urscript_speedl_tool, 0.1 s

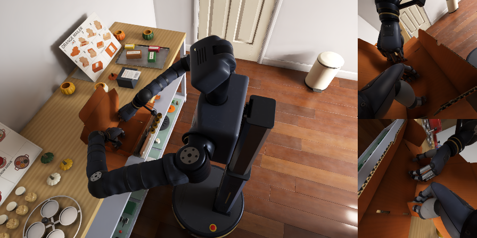R -344 1059 778, -40 85 34, -64 0 -77, 0, tips 14 40 124, 21 52 126, 5 52 124, -13 50 122, -30 49 109. L -367 1084 640, -1 100 1, -31 0 -95, 54, tips 15 -13 124, 21 -81 125, 4 -83 125, -12 -82 122, -27 -84 109. Base. Camera 1951, -3 81 59, 100 3 0

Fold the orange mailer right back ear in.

speedl(in_tool([0.023, 0.002, 0.021, 0.00, 0.00, 0.00]), a=5) # right
rq_move(255) # right
set_thumb([0.000, 0.000, 0.000]) # right
set_index([0.000, 0.000, 0.000]) # right
set_middle([0.006, 0.015, 0.007]) # right
set_ring([0.000, 0.000, 0.000]) # right
set_little([0.018, 0.000, -0.002]) # right
speedl(in_tool([0.000, 0.000, 0.000, 0.00, 0.00, 0.00]), a=5) # left
rq_move(103) # left
set_thumb([0.000, 0.000, 0.000]) # left
set_index([0.000, 0.000, 0.000]) # left
set_middle([0.015, 0.014, 0.001]) # left
set_ring([0.000, 0.000, 0.000]) # left
set_little([0.000, 0.000, 0.000]) # left
set_base([0.000, 0.000, 0.00])
